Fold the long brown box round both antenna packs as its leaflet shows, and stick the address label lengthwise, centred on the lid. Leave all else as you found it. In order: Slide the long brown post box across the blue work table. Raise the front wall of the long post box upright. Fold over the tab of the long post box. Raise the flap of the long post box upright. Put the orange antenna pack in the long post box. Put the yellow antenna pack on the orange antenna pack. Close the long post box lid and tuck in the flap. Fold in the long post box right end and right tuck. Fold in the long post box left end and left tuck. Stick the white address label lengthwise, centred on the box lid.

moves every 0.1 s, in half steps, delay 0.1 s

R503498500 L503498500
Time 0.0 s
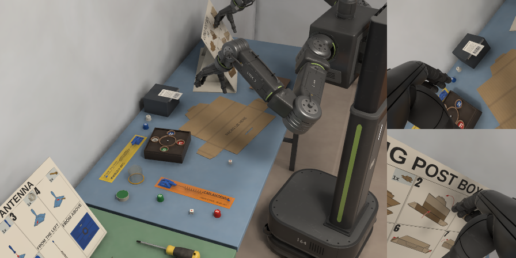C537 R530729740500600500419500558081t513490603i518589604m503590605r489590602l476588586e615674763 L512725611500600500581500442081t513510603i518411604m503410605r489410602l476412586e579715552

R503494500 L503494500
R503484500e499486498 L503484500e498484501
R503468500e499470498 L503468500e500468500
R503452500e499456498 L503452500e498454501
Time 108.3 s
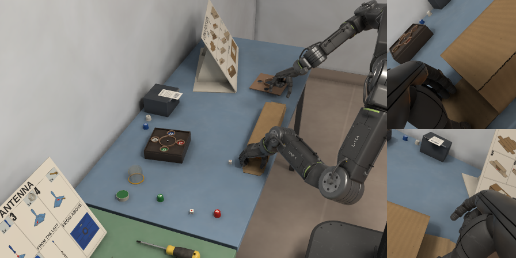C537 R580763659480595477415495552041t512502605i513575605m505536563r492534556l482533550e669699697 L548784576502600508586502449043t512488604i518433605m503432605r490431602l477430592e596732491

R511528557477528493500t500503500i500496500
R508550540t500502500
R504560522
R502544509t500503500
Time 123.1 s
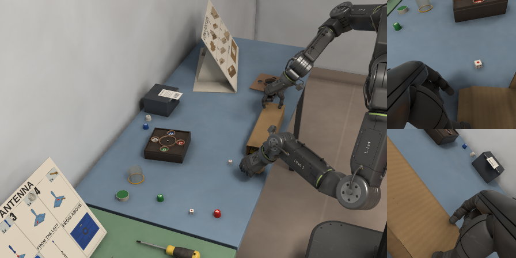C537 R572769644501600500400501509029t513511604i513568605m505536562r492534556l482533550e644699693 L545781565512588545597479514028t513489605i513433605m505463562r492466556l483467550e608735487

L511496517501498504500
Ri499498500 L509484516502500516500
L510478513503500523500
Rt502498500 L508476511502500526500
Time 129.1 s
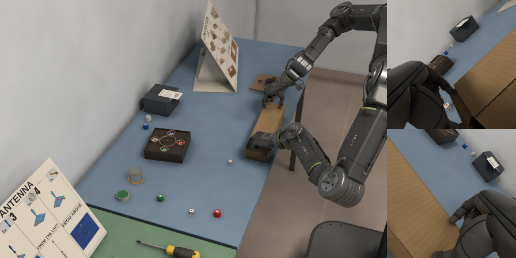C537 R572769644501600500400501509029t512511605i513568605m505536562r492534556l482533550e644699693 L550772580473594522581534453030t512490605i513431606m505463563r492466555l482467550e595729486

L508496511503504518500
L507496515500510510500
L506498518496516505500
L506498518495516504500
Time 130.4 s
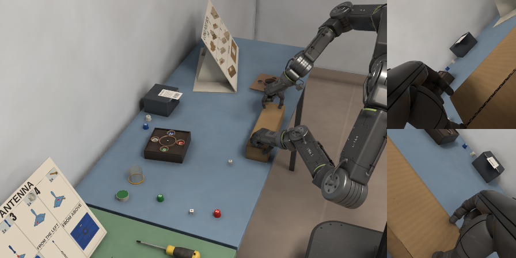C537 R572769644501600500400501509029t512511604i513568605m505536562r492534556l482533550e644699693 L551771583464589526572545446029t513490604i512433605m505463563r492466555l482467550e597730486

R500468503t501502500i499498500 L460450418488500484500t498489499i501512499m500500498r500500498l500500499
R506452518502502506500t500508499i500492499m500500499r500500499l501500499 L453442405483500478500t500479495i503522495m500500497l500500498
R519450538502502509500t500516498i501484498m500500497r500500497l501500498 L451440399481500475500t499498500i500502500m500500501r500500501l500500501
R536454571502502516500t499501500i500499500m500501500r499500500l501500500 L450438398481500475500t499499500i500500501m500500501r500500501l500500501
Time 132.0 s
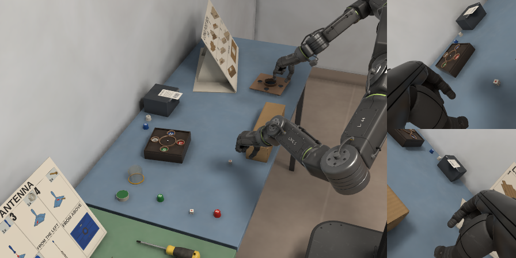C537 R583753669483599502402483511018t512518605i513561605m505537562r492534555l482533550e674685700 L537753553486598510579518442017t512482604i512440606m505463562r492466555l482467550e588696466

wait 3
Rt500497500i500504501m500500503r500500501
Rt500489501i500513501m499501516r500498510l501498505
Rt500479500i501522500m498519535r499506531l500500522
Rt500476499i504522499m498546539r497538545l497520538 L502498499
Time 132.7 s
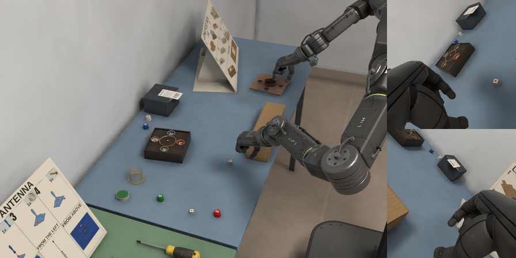C537 R583753669483599502402483511021t512516605i513563606m505536564r492534556l482533550e674685700 L537753553486598510579518442017t512482604i512440606m505463562r492466555l482467550e588695466

Rt500481498i504515498m499546526r498555535l493549533
Ri504508498m500532508r499543517l493549516
Ri502503499m500517500r500526500l496534499
Rr500511498l500516494
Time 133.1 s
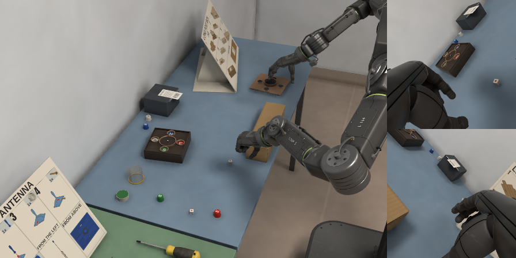C537 R583753669483599502402483511081t512491604i517588605m503581606r490580604l477572592e674685700 L537753553486598510579518442017t512482604i512440606m505463562r492466555l482467550e588695466

hold
hold
hold
hold
B505499502
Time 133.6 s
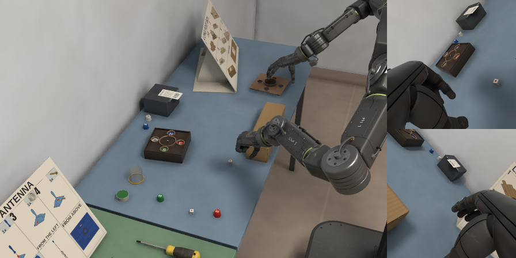C537 R583753669483599502402483511081t512489603i518589604m503590606r490590602l477588586e674685700 L537753553486598510579518442017t512482604i512440606m505463562r492466555l482467550e588695466

B516496507
B529493513
B540491518
B548490520
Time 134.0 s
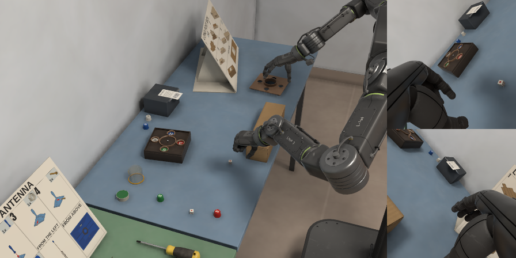C537 R579753670483598502402483510081t512489603i518589604m503590606r490590602l477588586e666685704 L535752553485598511580518443017t512482604i512440606m505463562r492466555l482467550e585695468

B550489521
B547490520
B539491517
L509496496 B527494512
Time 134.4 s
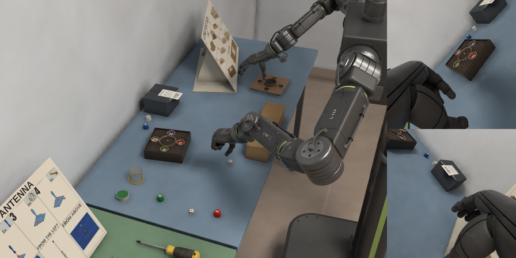C537 R554754677484599501401484504081t512489603i518589604m503590606r490590602l477588586e641686715 L518753557485598509583517448017t512482604i512440606m505463562r492466555l482467550e574695475

B513497506
hold
hold
hold
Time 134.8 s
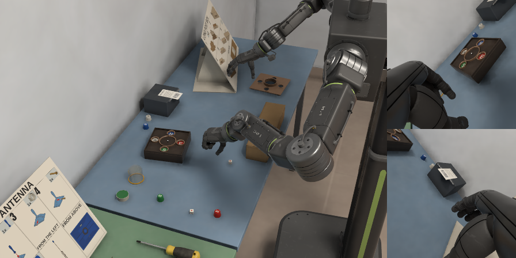C537 R544753679483599501401483501081t512489603i518589604m503590606r490590602l477588586e632685719 L511753558485598509585518450017t512482604i512440606m505463562r492466555l482467550e570695476

hold
hold
hold
hold
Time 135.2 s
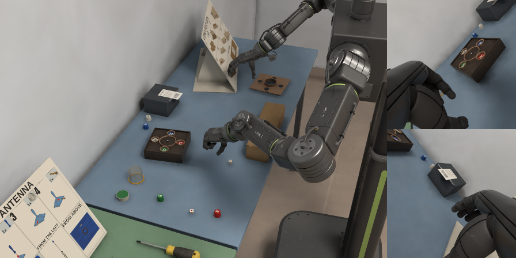C537 R544754679483599501401483501081t512489603i518589604m503590606r490590602l477588586e631685719 L511753558485598509585518450017t512482604i512440606m505463562r492466555l482467550e570695477

hold
hold
hold
hold
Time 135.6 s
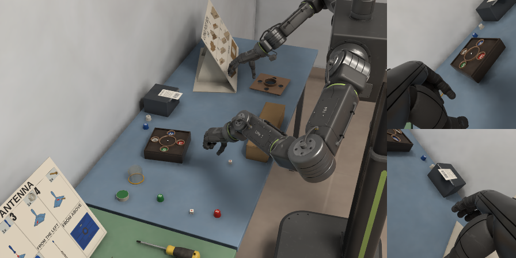C537 R544753678483599501401483501081t512489603i518589604m503590606r490590602l477588586e632685719 L511753558485598509585518450017t512482604i512440606m505463562r492466555l482467550e570695477

hold
hold
hold
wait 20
R470502487503506513500t500505501i500495501m500497499r500497500l500498501
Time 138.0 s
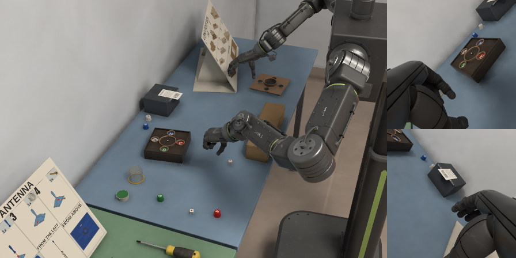C537 R544753678483599501401483501081t512489603i518589604m503590606r490590602l477588586e631685719 L511753558485598509585518450017t512482604i512440606m505463562r492466555l482467550e570695477

R439506476505514524500t500509502i500494502m500499500r500492500l500495503
R413510465507518532500t500520504i500489503m500496501r500492500l500495503
R407512463508520537500t500506500i500494500m500496500r500497500l500499501
R405510462508520540500t500502499i500491499m500490499r500495500l500497502
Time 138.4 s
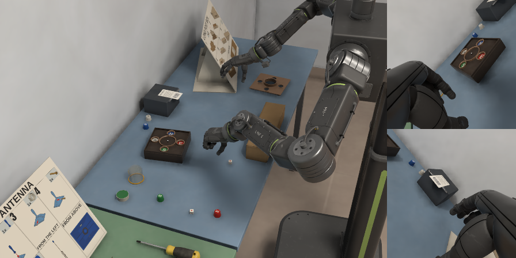C537 R533755675471596505405471508070t512502606i518581607m503587606r490583602l477583588e624691717 L511753558485598509585518450017t512482604i512440606m505463562r492466555l482467550e570695477

R407510460508520540500t500499498i500494498m500490499r500492500l500494503
R408510462506520538500t500506499i500492499m500488500r500488500l500490503e422572447
R408510462506520538500t500506500m500487500r500488500l500491502e422570437
R407512460506520538500t500510500i500494500m500488500r500489500l500492501e423568428
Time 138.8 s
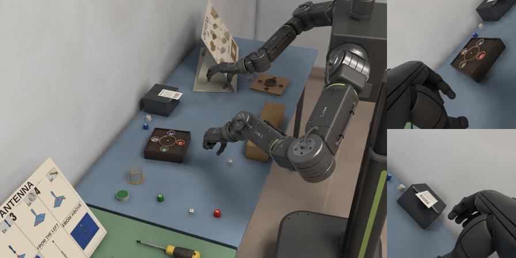C537 R518756669454588513414452516059t513503604i518573605m503576605r490575602l477577591e611705710 L511753558485598509585518450017t512482604i512440606m505463562r492466555l482467550e570695477

R407512460509520538500i500492500m500489500r500494500l500493500e425568419
R407512460509520538500t500511500i500490500m500495500r500495500l500489500e427562410
R412510464508518537500t500509500i500495500m500495500r500495500l500495500e430554408
R439506473505512526500t500503500i500496500m500496500r500495500l500495500
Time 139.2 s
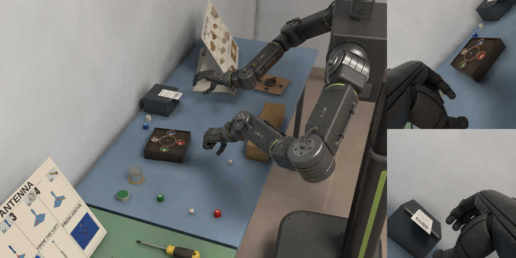C537 R499758663436573524431432524035t512515605i518562605m503562605r490564602l477564592e598716696 L511753558485598509585518450017t512482604i512440606m505463562r492466555l482467550e570695477

Rt500503500i500498500r500496500
Rt501507499i500496500
Rt500501500i500499500
Rt500506499i500497500m500498500
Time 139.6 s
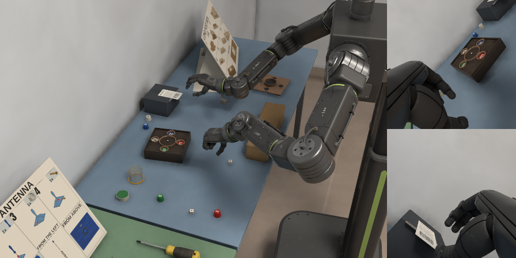C537 R493759660431567528438426525025t513521604i518558605m503559605r490560602l477561592e592720688 L511753558485598509585518450017t512482604i512440606m505463562r492466555l482467550e570695477

Rt500498500i500501500m500500501
Rm500501500
R503498500m500501500
R504496502
hold
R504498502
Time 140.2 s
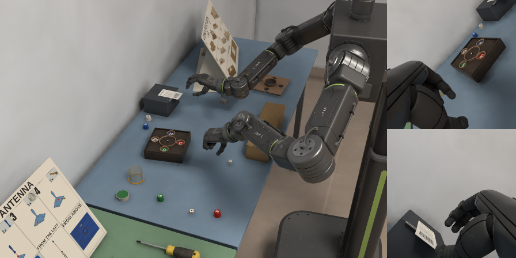C537 R493759660431567528438426525026t513520604i518559605m503559605r490559602l477561592e592720688 L511753558485598509585518450017t512482604i512440606m505463562r492466555l482467550e570695477

hold
hold
R483522508504502512500
R467544515510502523500
R456554518511500527500
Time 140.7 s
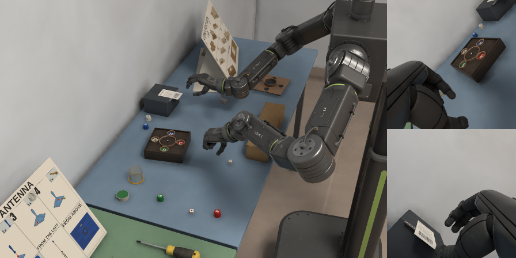C537 R492759661430566528439425525026t513520604i518559605m503559605r490559602l477561592e592721687 L511753558485598509585518450017t512482604i512440606m505463562r492466555l482467550e570695477

R459542516510498523500
R465526514
R471512515
R473504513501500502500
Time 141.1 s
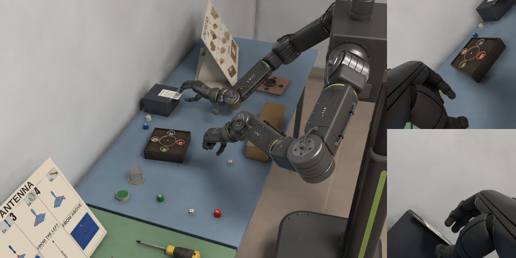C537 R484767663422554531450416520027t513520604i518559605m503559605r490559602l477561592e587725677 L511753558485598509585518450017t512482604i512440606m505463562r492466555l482467550e570695477

R475500514
R482500509
hold
hold
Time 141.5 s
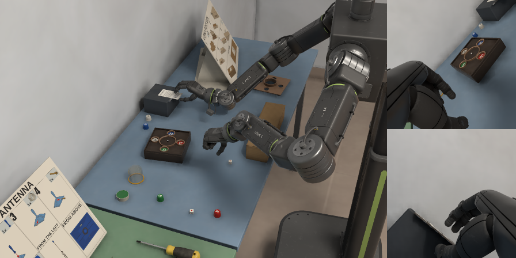C537 R479768666421553532451415520027t513520604i518559605m503559605r490559602l477561592e584724673 L511753558485598509585518450017t512482604i512440606m505463562r492466555l482467550e570695477

Rt500502500i500498500m500497500r500498500l500497500
Rt500504500i500496500m500495500r500495500l500495500
Rm500495500l500495500
Rt500503500i500496500m500496500r500495500l500496500
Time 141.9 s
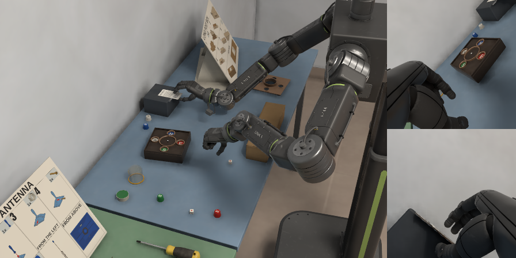C537 R479768666421553532451415520021t513522604i518556605m503555605r490556602l477558592e584724672 L511753558485598509585518450017t512482604i512440606m505463562r492466555l482467550e570695477

Rt500503500i500496500
Rt500499500i500501500
Rt500504499i500499499m500498499
Rt500501500i500499500m500499500
Ri500499500
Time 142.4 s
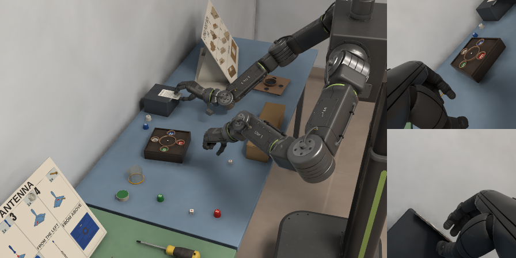C537 R479768666422553532451415520015t513525604i518554604m503552605r490553602l476555592e584724672 L511753558485598509585518450017t512482604i512440606m505463562r492466555l482467550e570695477

Rt500505499i500498500m500499500
Rt501510497i500495499m500497499
Rt500499500i500501500m500501500
Rt500501500i500499500m500499500r500494500l500494500
Rt499495502i500501501m500499501r500498500l500497500
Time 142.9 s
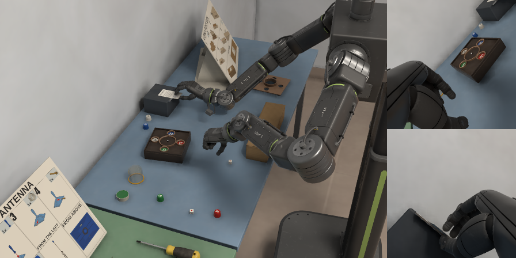C537 R479768666422553532451415520006t514532602i518550604m503550605r490553602l476555592e584724672 L511753558485598509585518450017t512482604i512440606m505463562r492466555l482467550e570695477

Rt499500502i500498501m500496501r500495500l501494500
Rt499501501i500497500m500495500r500495500l501494500
Rt500504500i500495500m500494499
Rt500506500i500495500m500494500r500495500l500495500
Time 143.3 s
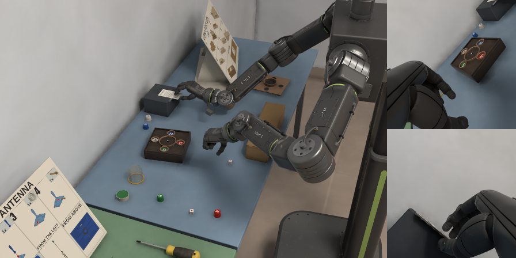C537 R479768666422553532451415520008t513529605i518550605m503547606r490547602l477548592e584724672 L511753558485598509585518450017t512482604i512440606m505463562r492466555l482467550e570695477

Ri500496500m500499500
Rt500499500i500495500
Rt501505498i500498499m500497498r500496500l500497500
Rt501509497i500496498m500495498r500498499
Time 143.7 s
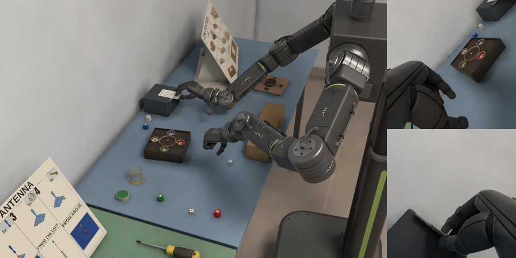C537 R479768665421553532451415520002t512531605i518546606m503546606r489543603l477544592e584724673 L511753558485598509585518450017t512482604i512440606m505463562r492466555l482467550e570695477

Rt501515495i499496497m501495498r500498499
Ri499495498r501497499
Rt501511496i499494498m501494497r501497499
Rt501509497m500493497r501496498
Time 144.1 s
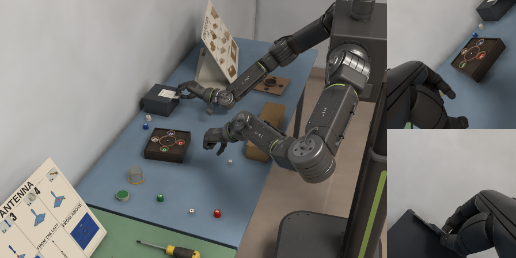C537 R479767665421553532451415519000t513535604i517545605m504546606r489543603l477541592e584724673 L511753558485598509585518450017t512482604i512440606m505463562r492466555l482467550e570695477

Rr501495498
Rr501496498
R502496503
R502474503
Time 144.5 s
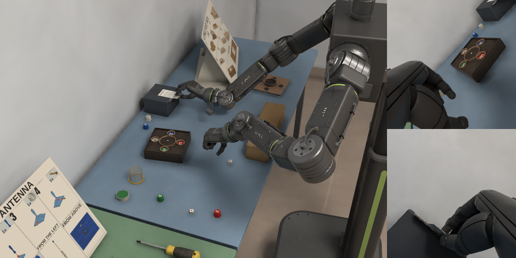C537 R479767665421553532451415519000t512534604i517545605m503545606r490543603l477541592e584724673 L511753558485598509585518450017t512482604i512440606m505463562r492466555l482467550e570695477

R503448500e504480535
R503426500e505472546
R507418500t500510496i500494498r499500500l500499500e505470546
R508420501
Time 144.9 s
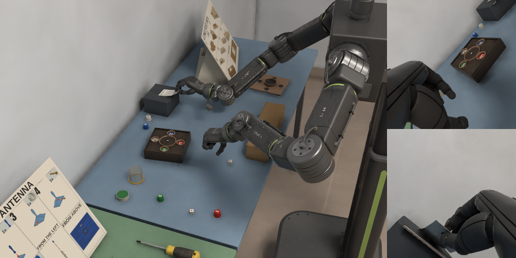C537 R479761666422553532450415520000t513535604i517544605m503543605r490539601l477541592e585722678 L511753558485598509585518450017t512482604i512440606m505463562r492466555l482467550e570695477

R515426503
R543440510498494494500
R578456516496486488500
R608472523497482482500e584462600
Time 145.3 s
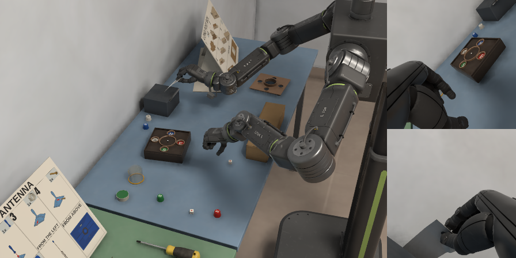C537 R482748666422554531449416520000t513535604i518544605m503543605r489540601l477540592e588717687 L511753558485598509585518450017t512482604i512440606m505463562r492466555l482467550e570695477

R622478525495480481500e592452598
R625482525496480478500
R625484525496478478500
R625486525496478478500
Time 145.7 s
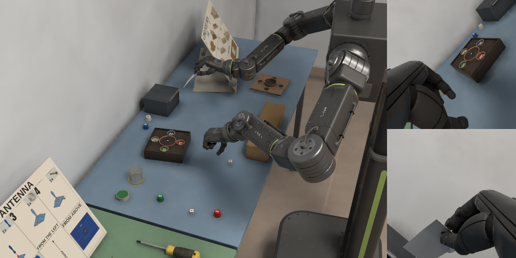C537 R501743670426564521438423515000t513535604i518544605m503543605r489540601l477540592e603710704 L511753558485598509585518450017t512482604i512440606m505463562r492466555l482467550e570695477

R625488525494478479500
R627488524493480478500
R628488526495480476500
R627486524495480476500t499508497i499493497
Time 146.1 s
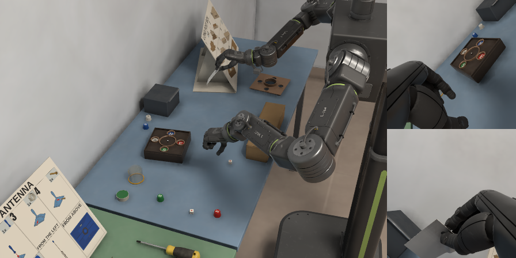C537 R523741674433573510427432509000t513535604i518544605m503543605r489540601l477540592e623699715 L511753558485598509585518450017t512482604i512440606m505463562r492466555l482467550e570695477

R618488523496480478500
R585492516496486485500
R544496509
hold
